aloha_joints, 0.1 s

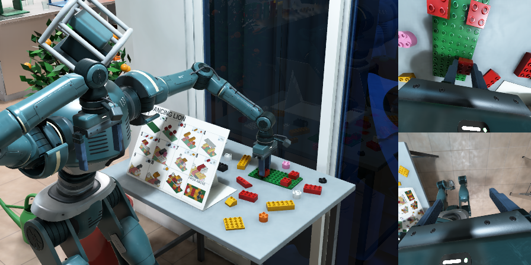R joints 130 54 -84 123 -48 107 -104, 279 -198 436, 0 0 -100, 1 -100 0, 110. L joints 76 88 -108 80 95 -58 -13, 328 601 38, 1 0 -100, -6 -100 0, 30. Torso joints 378. Base. Camera 1107 -982 988, -52 75 -41, 83 55 -3
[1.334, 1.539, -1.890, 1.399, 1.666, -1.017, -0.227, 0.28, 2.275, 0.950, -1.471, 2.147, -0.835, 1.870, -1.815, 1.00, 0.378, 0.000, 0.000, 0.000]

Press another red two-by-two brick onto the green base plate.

[1.324, 1.531, -1.895, 1.391, 1.672, -1.002, -0.230, 0.00, 2.275, 0.950, -1.471, 2.147, -0.835, 1.870, -1.815, 1.00, 0.378, 0.000, 0.000, 0.000]
